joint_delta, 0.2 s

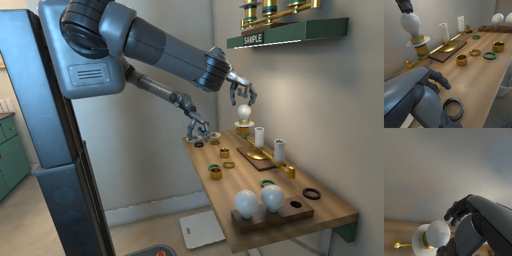R joints 60 16 -67 85 26 -103 107, 597 38 206, 0 0 -100, 81 -58 0, 51, tips 12 13 124, 27 81 125, 6 80 125, -13 40 59. L joints 14 64 -54 115 67 -31 11, 418 142 34, -27 -30 -91, -79 61 4, 47, tips 16 -3 123, 27 -89 124, 6 -44 75, -13 -40 66. Torso joints 778. Base. Camera 124 -769 421, 27 91 -33, 95 -31 -9

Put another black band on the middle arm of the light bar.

R484510518592495422517518t503489500i501511500m500512500r500500505 L500500500501500500500499t500500500i500501500m500500500r500500500 B500500500
